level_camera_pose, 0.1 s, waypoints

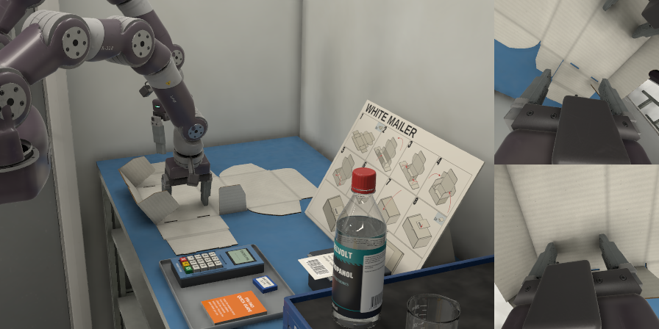R -151 696 1528, -10 97 24, 93 0 38, 84. L -181 602 1679, 6 100 -6, -71 0 -71, 94. Base. Camera 1494, 0 37 93, 100 1 0
R462674632490597524593500538084 L455651670506600494429500429094 B500500500

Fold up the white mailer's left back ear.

R462677632489596524593501538084 L461657682512599498496498400094
